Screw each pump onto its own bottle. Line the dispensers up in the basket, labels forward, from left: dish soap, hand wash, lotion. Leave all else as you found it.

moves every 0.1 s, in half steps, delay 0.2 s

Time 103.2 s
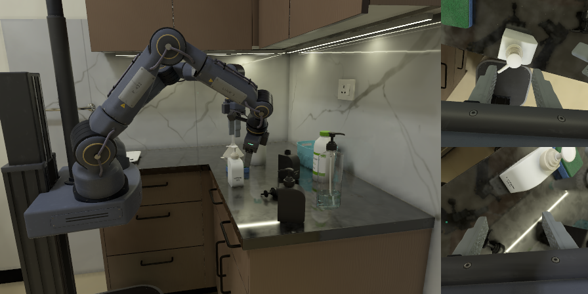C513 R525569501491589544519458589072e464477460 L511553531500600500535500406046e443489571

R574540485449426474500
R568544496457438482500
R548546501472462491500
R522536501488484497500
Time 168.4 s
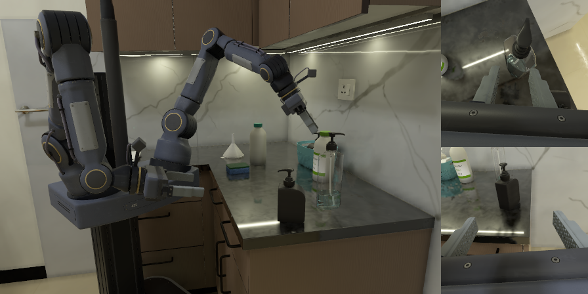C513 R483563425594521529529500404101e416474417 L571541477550585485470500405039e499467545

L455526448513498551500
L457522450513498551500
L456522452515496552500
L456522454515496552500
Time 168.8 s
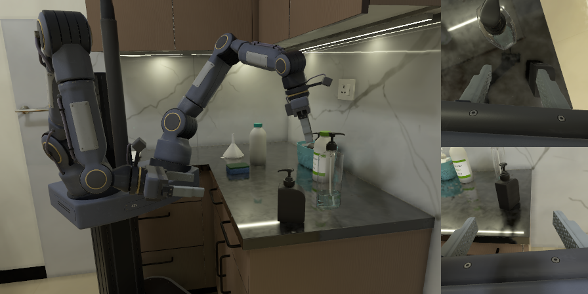C513 R483563425594521528529500404101e416474417 L563547467517598494472499404060e513476533

L456522454515496554500
L460520456515496550500
L469526467513498535500
L480532480506500521500
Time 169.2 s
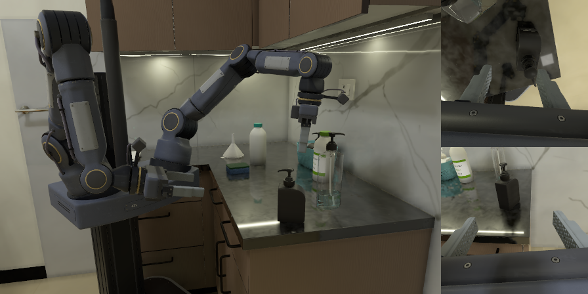C513 R483563425594521528529500404101e416474417 L556551458484599503474499403060e521486521

L491522493
hold
hold
hold
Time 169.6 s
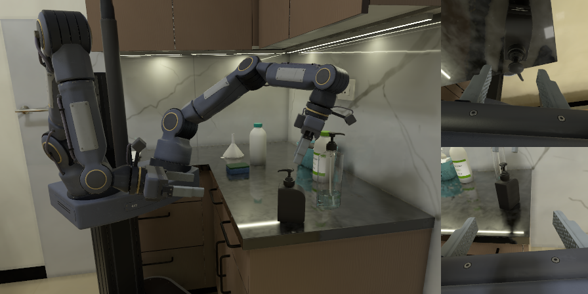C513 R483563425594521529529500404101e416474417 L551557453467594508475500403060e526495512

L496516502500500500488
L492536501
L486550503
L482552502
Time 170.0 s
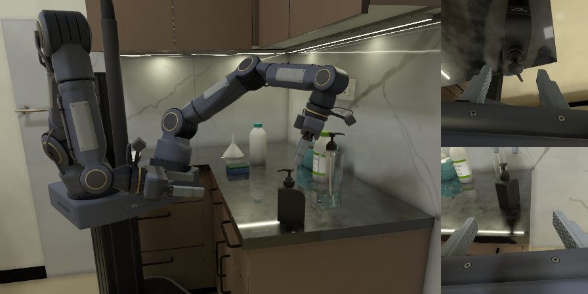C513 R483563425594521529529500404101e416474417 L551559452467594508475500403060e527495512

L480552504
L484546504
L487532505
L490520503
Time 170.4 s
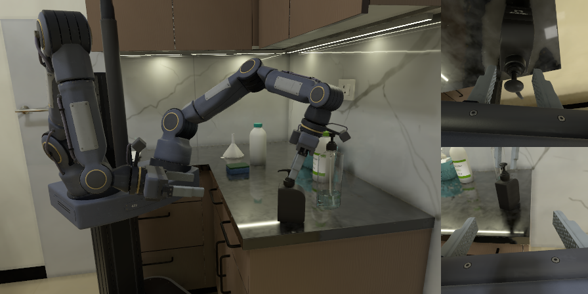C513 R483563425594521529529500404101e416474417 L548570453467594509475500403048e528497514

L494508501
hold
hold
hold
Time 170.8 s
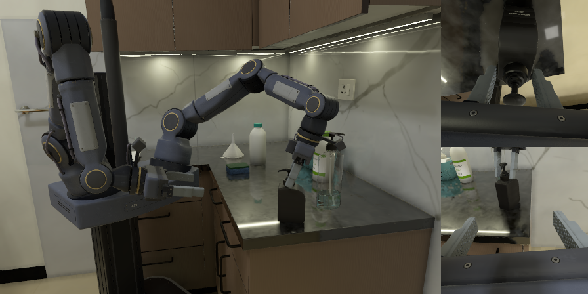C513 R483563425594521529529500404101e416474417 L546574453467594508475500403048e528497514

L498498502500500500460
L498498502500500500460
L498500502500500500460
L498500500500500500460
